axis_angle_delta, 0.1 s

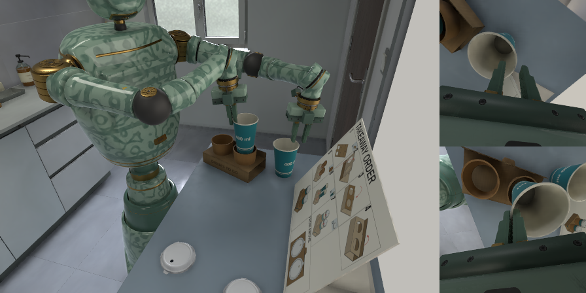R 388 135 205, 9 6 -99, 89 45 10, 3. L 586 238 147, -9 -7 -99, 80 59 -11, 25. Base. Camera 880 -555 628, -53 66 -53, 80 60 -5

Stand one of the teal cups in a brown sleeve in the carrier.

right position: 0.0 0.0 -3.3; rotation: 0.08 -0.73 0.68 0.1; gripper: 0.4
left position: 0.1 0.0 -2.2; rotation: 0.23 -0.97 -0.05 0.1
base: 0.0 0.0 0.0
